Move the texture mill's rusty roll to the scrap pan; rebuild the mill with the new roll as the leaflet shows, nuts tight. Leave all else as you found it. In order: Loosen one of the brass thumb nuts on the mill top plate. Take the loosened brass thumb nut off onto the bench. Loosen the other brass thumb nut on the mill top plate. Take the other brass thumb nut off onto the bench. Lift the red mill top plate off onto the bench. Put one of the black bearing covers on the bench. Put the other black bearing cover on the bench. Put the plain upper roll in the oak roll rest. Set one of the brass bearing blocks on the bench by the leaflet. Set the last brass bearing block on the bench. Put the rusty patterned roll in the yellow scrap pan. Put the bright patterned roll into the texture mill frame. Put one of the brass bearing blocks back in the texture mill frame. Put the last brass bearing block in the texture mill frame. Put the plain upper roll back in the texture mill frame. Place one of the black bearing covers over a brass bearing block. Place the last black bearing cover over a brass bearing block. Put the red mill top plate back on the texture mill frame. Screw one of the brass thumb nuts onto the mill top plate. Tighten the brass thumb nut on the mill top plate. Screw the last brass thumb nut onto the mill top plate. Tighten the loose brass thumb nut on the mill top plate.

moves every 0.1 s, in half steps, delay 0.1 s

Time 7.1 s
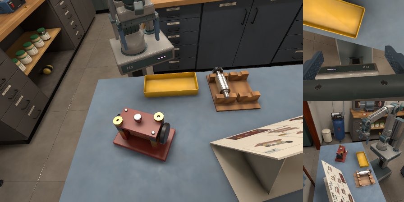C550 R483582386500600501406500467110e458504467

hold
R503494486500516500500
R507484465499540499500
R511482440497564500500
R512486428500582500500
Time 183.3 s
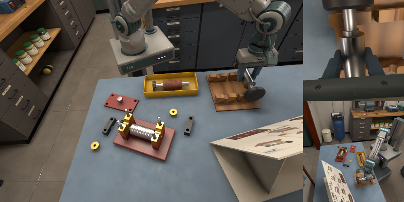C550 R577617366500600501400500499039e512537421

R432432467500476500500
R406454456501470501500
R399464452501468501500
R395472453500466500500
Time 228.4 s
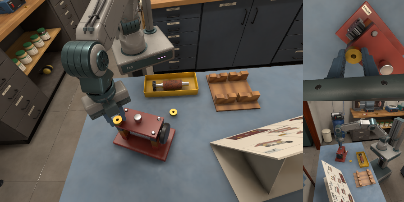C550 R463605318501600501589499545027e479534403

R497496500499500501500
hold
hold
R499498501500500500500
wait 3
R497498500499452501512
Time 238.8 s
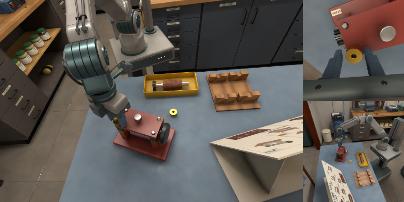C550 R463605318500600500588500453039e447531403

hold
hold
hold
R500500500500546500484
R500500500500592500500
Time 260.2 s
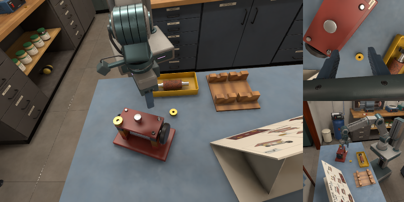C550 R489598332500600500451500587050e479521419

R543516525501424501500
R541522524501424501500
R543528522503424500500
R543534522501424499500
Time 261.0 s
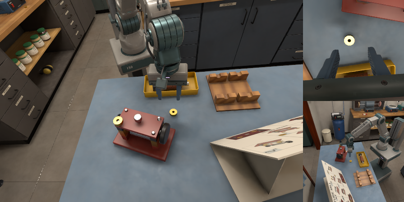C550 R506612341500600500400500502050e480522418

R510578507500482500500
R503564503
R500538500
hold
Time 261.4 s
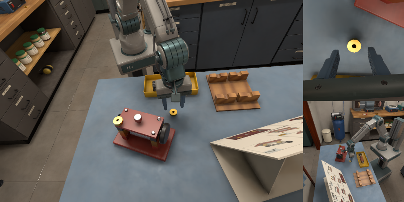C550 R507627342500600500400500490050e482525414

hold
hold
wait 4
R497498500
hold
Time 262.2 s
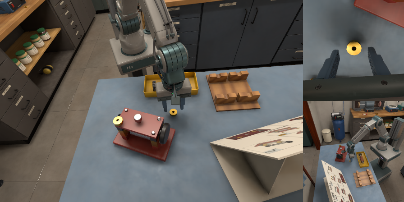C550 R507628342500600500400500491050e481525414

hold
hold
R500518500
R501534499
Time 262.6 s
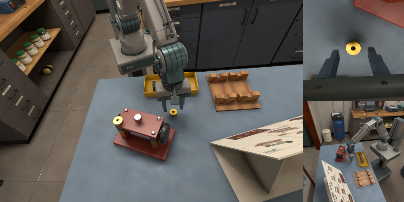C550 R507628342500600500400500491050e481525414

R501540499
R500532500
R499518501
hold
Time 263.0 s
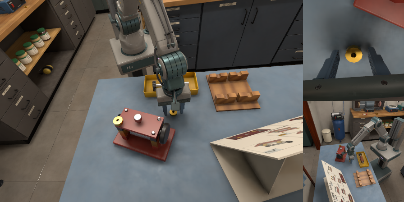C550 R507635342500600500400500491050e483528411

hold
hold
R500500500500500500472
hold
hold
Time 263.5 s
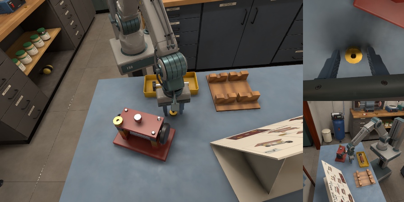C550 R507635342500600500400500491028e482528411

hold
hold
R500500500500500500492
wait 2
R500472500
R499440499500496500500
R497412494500478500500
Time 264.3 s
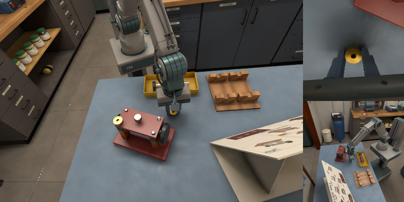C550 R507632342500600500400500490028e482526413

R494408489500460500500
R490420482500442500500
R488434478500430500500
R488450478501424501500
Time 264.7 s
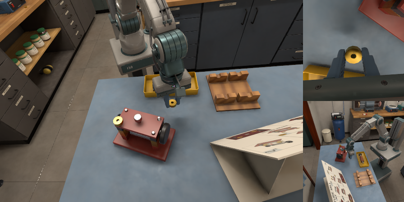C550 R506615340500600500408500460028e476522416

R488458478500422503500
R488466478500422500500
R488472478500424500500
R487476476501424501500
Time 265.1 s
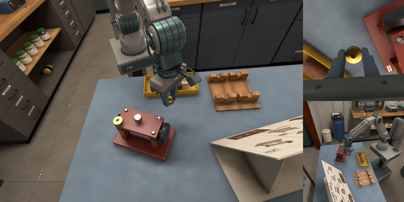C550 R503606335500600500442500418028e472523414

R488478478500422503500
R488478478500422500500
R488480478500424500500
R487482476500424500500
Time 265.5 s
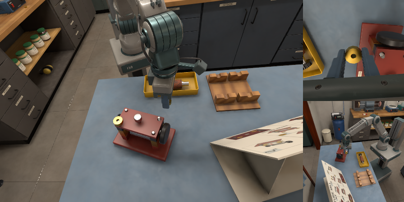C550 R501602330500600500493500400028e469525410

R488484478500424500500
R488484478500422500500
R488486478500422500500
R488486478499422501500
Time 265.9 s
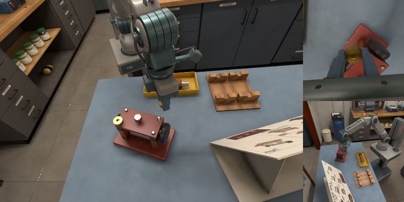C550 R498598326500600500545500411028e465528406

R488486478500424500500
R488486478501424501500
R488486478501426501500
R490488482500436500500
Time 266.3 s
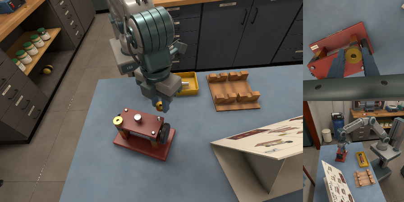C550 R496596321500600501584500446028e463532402

R493490487500450500500
R496494493500472500500
hold
hold
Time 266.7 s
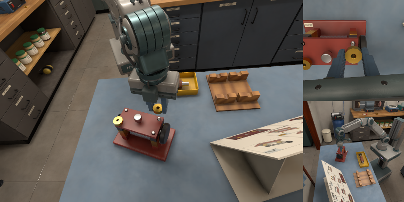C550 R494594319500600500596500473028e462534400

R500500500500500500500
hold
R500508500
R499524501
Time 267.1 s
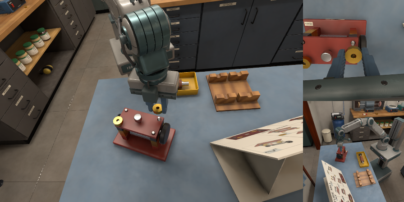C550 R494594319500600500596500474028e462534400

R497536500
R499538499
R500530500
hold
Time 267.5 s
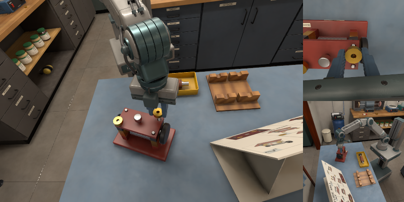C550 R494601319500600500596500474028e461535399

hold
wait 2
R500500500
R500504500499498501500
R500508500
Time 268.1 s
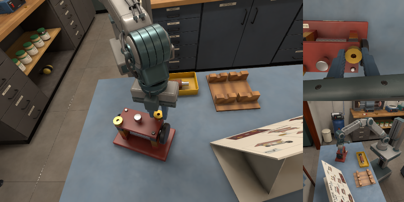C550 R494602319500600500596500474028e461534399

R500508500
R500508500
R500510500
R500512500
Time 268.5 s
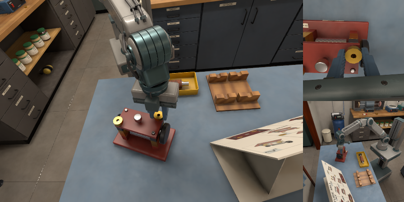C550 R494604319499600500597501474027e461535399

hold
R501506499500500500504
hold
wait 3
R500506500499546499500
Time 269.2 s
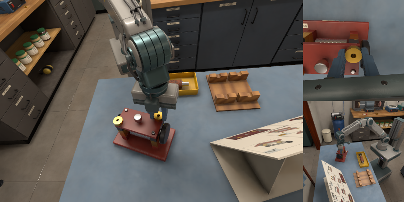C550 R494604319499600500597501474027e461535399

R500506500499592499500
R500506500499616499500
R500506500499618499500
R500506500499620499500
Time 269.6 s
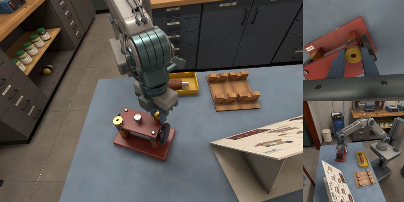C550 R494604319499600500557500418027e465533401

R500504500499620499500
R500504500499620499500
R500504500497620497500
R500504500497620497500
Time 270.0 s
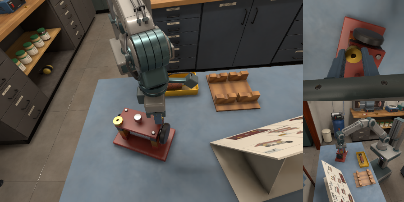C550 R494604319500600500478500402027e469533402

R500504500499618499500
R497502500499618499500
R499502499499620499500
R499502499499620499500
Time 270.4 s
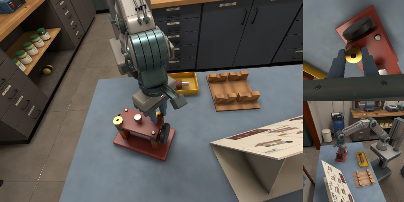C550 R494604319500600500414500449027e474532404

R500502500499620499500
R499502499499620499500
R499500499499620499500
R499500499499618499500
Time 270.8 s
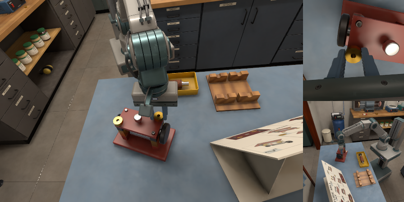C550 R494605319500600500405500530027e479532404

R499500499499618499500
R499500499499618499500
R499500499496618499500
R497498500496618499500
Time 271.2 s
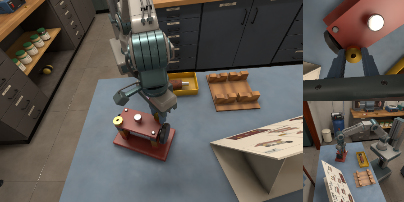C550 R495605319500600501457499590027e483533405

R497498500496618499500
R497498500499618499500
R496498499499618499500
R496496499497618500500
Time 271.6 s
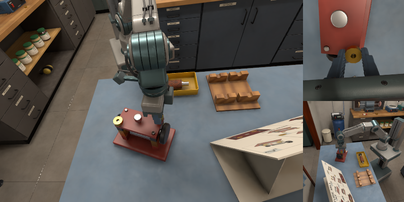C550 R495605319500600501537499593027e488535406

R496496499497610500500
R496496499497572500500
R497496500497530500500
hold
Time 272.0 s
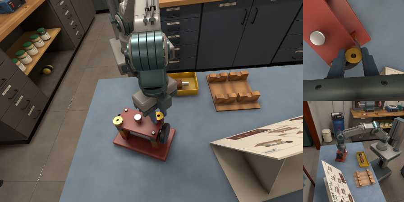C550 R495605319500600500579500561027e491536406

hold
R497496500499454501512
R497498500500408503500
R497498500501382501500
